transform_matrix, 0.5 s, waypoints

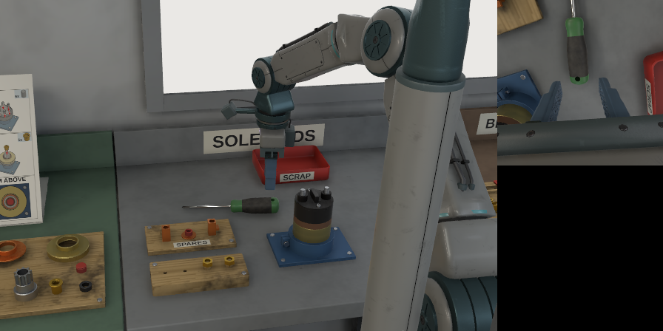R 621 191 83, 0 0 -100, 100 -7 0, 47. Base. Camera -545 326 730, 88 -7 -47, -6 -100 3
matrix: 0.072 0.997 0.002 0.621 0.997 -0.071 -0.001 0.191 -0.001 0.002 -1.000 0.083; gripper: 0.047
base: 0.000 0.000 0.000

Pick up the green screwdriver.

matrix: 0.084 0.996 0.001 0.620 0.996 -0.084 -0.002 0.194 -0.001 0.001 -1.000 0.015
